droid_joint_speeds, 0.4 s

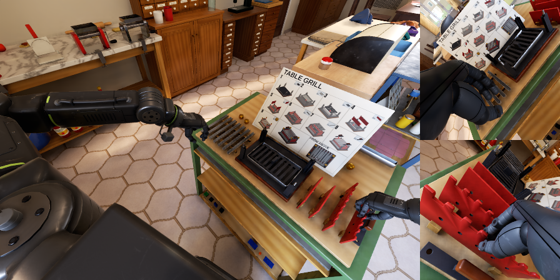R joints 60 61 -79 82 113 -53 -67, 514 -296 80, 0 0 -100, 32 95 0, 0, tips 13 31 105, 20 43 106, 6 44 104, -8 34 51, -18 33 46. L joints 88 87 -99 131 72 -40 15, 431 258 215, 8 -6 -99, -82 57 -10, 16, tips 13 -25 104, 20 -53 105, 5 -54 105, -8 -34 55, -18 -33 50. Torso joints 732. Base. Head 29 49. Camera 122 38 639, 57 32 -75, 49 -87 0

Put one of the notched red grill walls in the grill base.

[0.23, 0.14, 0.10, 0.27, -0.10, -0.19, 0.40, 1.00, 0.002, -0.001, 0.000, 0.001, 0.002, 0.000, 0.000, 0.000, 0.000, 0.000, 0.000, -0.006, 0.000, 0.001, -0.003, 0.00, 0.00, 0.00, 0.00, 0.00, 0.00, 0.00, 0.80, 0.000, 0.000, 0.000, 0.000, 0.000, 0.000, 0.000, 0.000, 0.000, 0.000, 0.000, 0.000, 0.000, 0.000, 0.000, 0.000, 0.000, 0.000, 0.000, 0.00, 0.00]
